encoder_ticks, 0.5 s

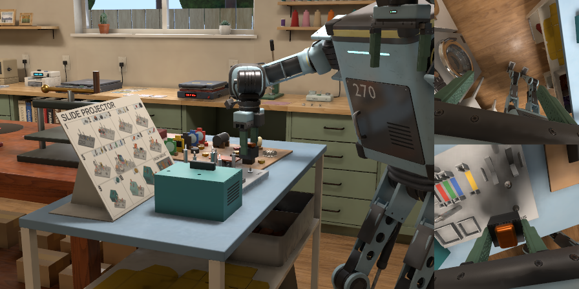R joints 77 53 -66 124 72 -98 -56, 390 -233 904, -1 0 -100, -85 -53 1, 50. L joints 143 67 -86 122 -59 111 -110, 333 313 1198, 0 0 -100, 15 -99 0, 110. Torso joints 457. Base. Camera 1175 1206 1282, -42 -88 -22, -90 43 0
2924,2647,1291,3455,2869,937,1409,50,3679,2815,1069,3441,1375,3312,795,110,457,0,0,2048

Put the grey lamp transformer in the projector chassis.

2990,2429,1256,3197,2829,931,1305,40,3677,2816,1067,3442,1374,3310,794,110,458,0,0,2048
